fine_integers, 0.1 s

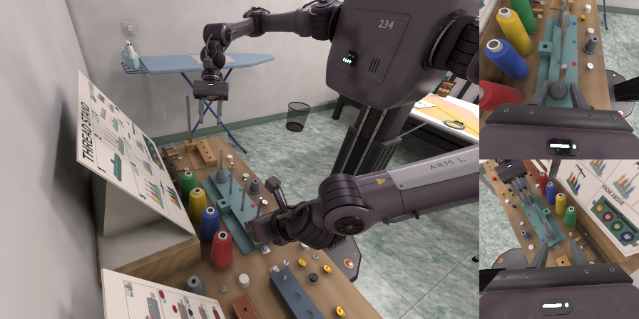R 514 -189 196, 31 59 -74, 89 -46 0, 43. L 517 134 60, 1 -68 -74, -100 -1 0, 43. Base. Camera 766 429 539, -42 -69 -60, -88 48 7
51360,-18877,19645,-22458,-13718,-8607,4330,51738,13377,6001,17933,-17853,7013,4343,0,0,0

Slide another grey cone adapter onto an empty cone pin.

51355,-18893,19652,-22456,-13713,-8613,4330,51736,14672,7441,17936,-17856,7030,4343,-12,-20,1
